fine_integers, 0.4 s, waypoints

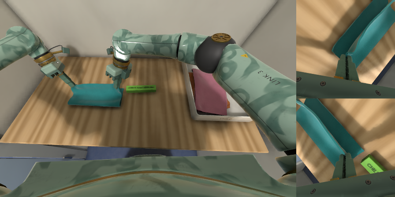R 484 143 64, -21 34 -92, 76 -54 -37, 4. L 501 369 63, -27 -31 -91, -82 -42 38, 3. Base. Camera 164 -2 483, 50 -2 -87, -3 -100 0
48446,14279,6439,-24450,-12175,454,359,50137,36921,6301,23437,-13910,-991,348,0,0,0

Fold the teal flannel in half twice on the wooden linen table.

49522,14179,4827,-24888,-11423,387,0,51138,36967,4677,23892,-13130,-913,587,5,-5,4
